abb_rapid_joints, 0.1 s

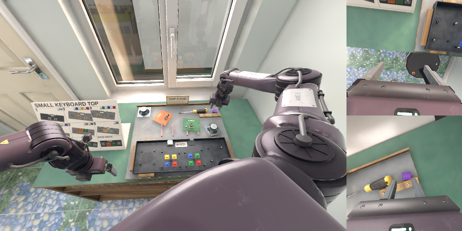R joints 70 73 -99 64 -53 -1 -50, 461 -609 78, 14 -14 -98, -72 -70 0, 42. L joints 104 32 -121 114 -64 1 139, 404 123 174, 0 0 -100, -50 -86 0, 110. Torso joints 769. Base. Head -33 51. Camera 119 -44 734, 52 -34 -78, -55 -84 0
T_ROB_R: MoveAbsJ [69.9,72.5,-98.7,63.9,-53.2,-0.7,-50.2], vmax, fine, tool0;
T_ROB_R: g_MoveTo 41.6;
T_ROB_L: MoveAbsJ [104.2,32.5,-121.2,114.4,-63.8,1.5,138.9], vmax, fine, tool0;
T_ROB_L: g_MoveTo 110.0;
Set_torso [769.0];
Set_base [0.0,0.0,0.0];
Set_head [-33.2,51.1];

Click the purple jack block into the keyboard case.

T_ROB_R: MoveAbsJ [68.6,71.4,-98.9,60.6,-51.2,0.6,-51.3], vmax, fine, tool0;
T_ROB_L: MoveAbsJ [104.2,32.5,-121.2,114.5,-63.8,1.5,138.9], vmax, fine, tool0;
Set_base [0.0,0.1,0.0];
